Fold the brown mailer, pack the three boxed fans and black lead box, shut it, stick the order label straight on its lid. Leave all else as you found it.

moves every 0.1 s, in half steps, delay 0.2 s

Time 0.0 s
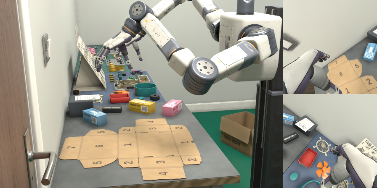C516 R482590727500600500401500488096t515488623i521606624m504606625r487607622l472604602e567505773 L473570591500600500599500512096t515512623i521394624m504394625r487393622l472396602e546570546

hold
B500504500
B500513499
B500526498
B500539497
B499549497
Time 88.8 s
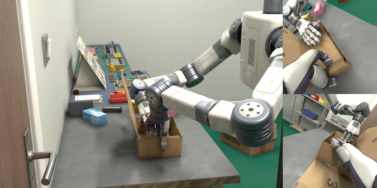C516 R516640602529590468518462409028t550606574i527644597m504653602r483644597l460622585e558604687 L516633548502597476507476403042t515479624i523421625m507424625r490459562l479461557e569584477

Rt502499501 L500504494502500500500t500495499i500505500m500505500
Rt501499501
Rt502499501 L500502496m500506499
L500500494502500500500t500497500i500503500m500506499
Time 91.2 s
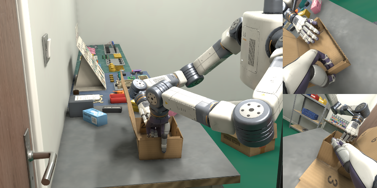C516 R516640601529590468518462409028t550606574i527644597m504653602r483644597l460622586e558604687 L516633546502597477507477403016t515469623i523438624m506437625r490459560l478459554e570584476

Rl499504492 Lt502477491i499506498l501500499
Rl499504493 Lt502476491i500506498m500510496
Rt500500501l499504492 Lt503475490i500507497r500500499
Rl499503493 L498496504506500500500t503474490m499511496
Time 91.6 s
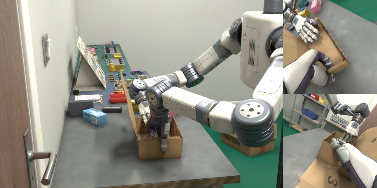C516 R516640601529590468518462409028t550606574i527644597m504653602r483644597l459626582e558604687 L516633546502597477507477403015t515468623i523439624m506438625r490458559l479459553e570584476

Rt501499500l499503492 L498496502520500501500t503473489m499511495r500500499l500499499
Rt499500500l499503493 L496494496536500503500t503472488i499507498
Rt500499500l499502494 L496494492542500503500t503470487m500510495r500501499
Rt501499500l500501495 L496496492534498503500t503468486r500501499l500500499
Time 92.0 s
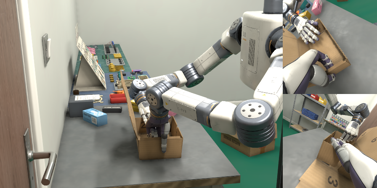C516 R516640602529590468518462409028t551605574i527644597m504653602r483644597l459628577e558604687 L516632546501599488507488401013t516469624i523441623m506441624r490456558l478459552e574585473

Rl500501496 L496502496506498500500t503466484m500507497e506494494
Rt501500500 L496504502480498497500t503465483r500501499
Rl501497503 L496506506464498495500i499505498m499507497
Rl501495506 L496504508466496495500t502467484
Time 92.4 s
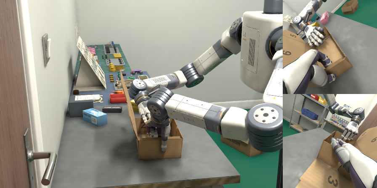C516 R516640602529590468518462409029t551605574i527644597m504653602r483644597l458630573e558603687 L516632546500600493506493400010t517467624i523442623m506443623r490456557l478459551e575584472

Rt498501500l501497505 L498502508480496497500m499507497r500501500
Rl500499503 Lt502471486
Rl500499502 Lm500507497l500499500
Rt499500500l500499503
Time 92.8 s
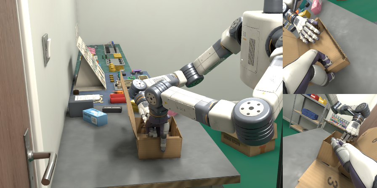C516 R515640601529590468518462409028t551605574i527644597m504653602r483644597l459626578e558603687 L515633546502597476507476403005t516463623i523443623m506443623r489456556l478459551e570583475

Rt500499501
Rl501499503 L500498502508500500500
Rt501499501 L500494498526502501500
L500492496540502503500t501473486m499506497
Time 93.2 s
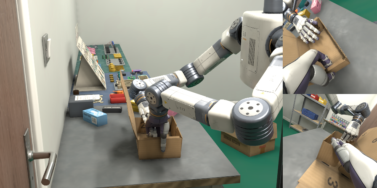C516 R516640601529590468518462409028t550605574i527644597m504653602r483644597l459625581e558603687 L515633546502597477507477403005t516463623i523443623m506443623r489456556l478458551e570583475

Rl500498502 L498494494532498503500t501474487i499503499m499505498
Rl500499501 L498498494520496501500t500482493i500502500m500503499
Rl500499501 L498500496514498498500t500494499i500501500m501500500r500501500
Rl500499501 L496502498512498498500t500500499i500498500m501498500r500501500
